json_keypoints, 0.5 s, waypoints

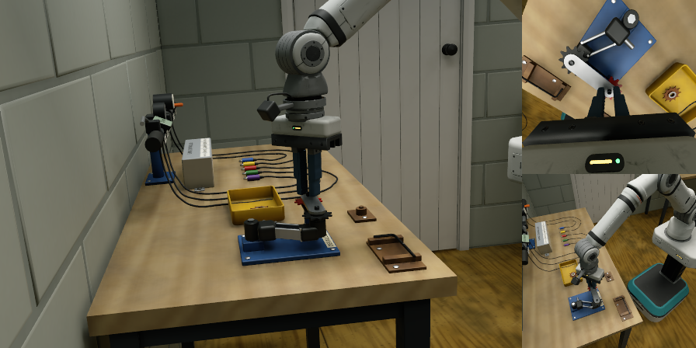R 700 1 88, 1 0 -100, 49 -87 0, 14. Camera 1099 828 352, -35 -91 -25, -93 37 -7
{"arm": {"points": [698.6, 0.4, 207.8, 691.3, 15.6, 87.7, 707.8, -14.3, 87.8]}}

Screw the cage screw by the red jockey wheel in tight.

{"arm": {"points": [699.3, 0.6, 207.7, 682.6, -0.1, 87.6, 716.7, 1.0, 87.7]}}
